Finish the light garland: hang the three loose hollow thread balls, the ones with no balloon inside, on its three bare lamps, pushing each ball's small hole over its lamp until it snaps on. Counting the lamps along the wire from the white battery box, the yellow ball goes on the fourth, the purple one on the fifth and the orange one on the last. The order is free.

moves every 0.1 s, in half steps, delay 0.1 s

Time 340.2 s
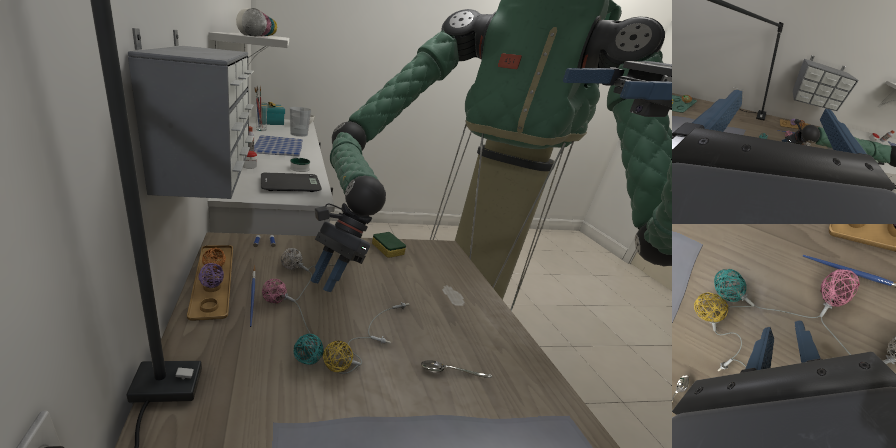C526 R503619413466584458425503566031e519571563 L592503391401507490490495599110e714590452

R507494447496462505500
R507500449496462505500
R504510457495464503500
R498524470496470502500
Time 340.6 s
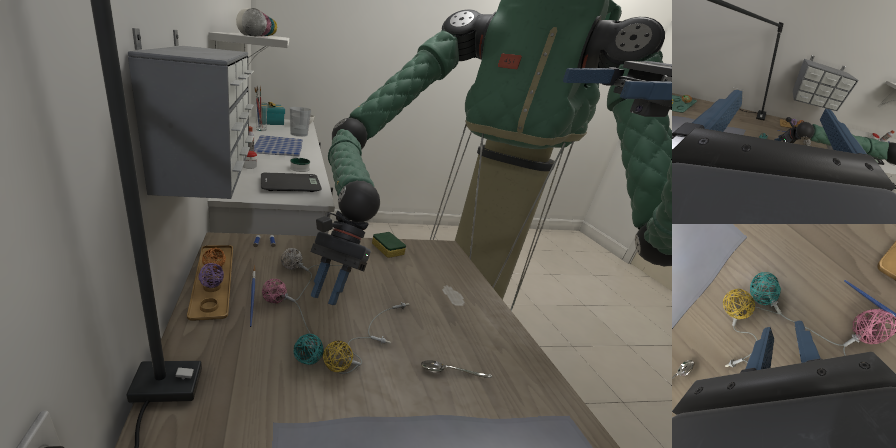C526 R505620401476582448410501543031e519567557 L592503391401507490490495599110e714590452

R498534480498472503500
R498532486498476503500
R498518493498486503500
hold
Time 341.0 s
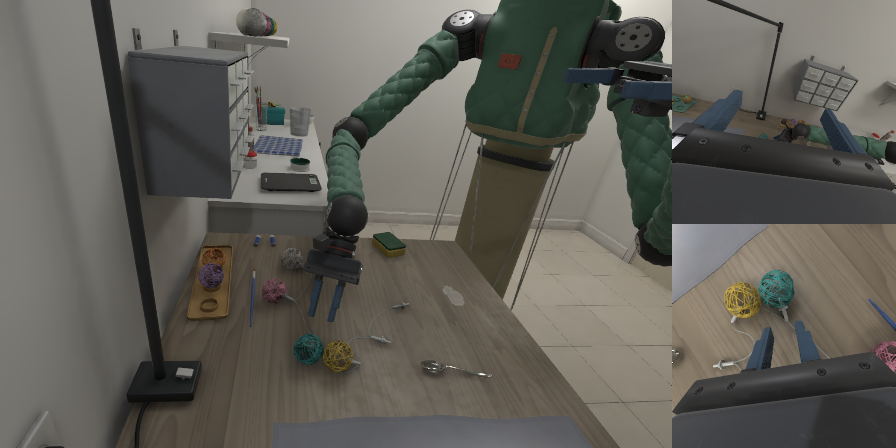C526 R504627397483581443404500527031e519566555 L592503391401507490490495599110e714590452

hold
hold
R495514493501490498495
R488528486501482498493e510478459
R488530483500482497500e505468453
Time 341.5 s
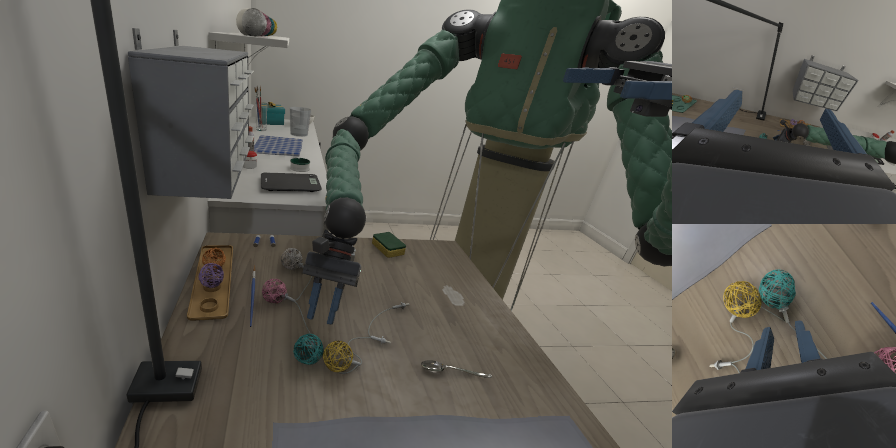C526 R503629396487581443402500522024e519564552 L592503391401507490490495599110e714590452

R490526484500488497500e506468454
R493520487500494500500e510470452
R496516489e513474454
R499508494e514482463
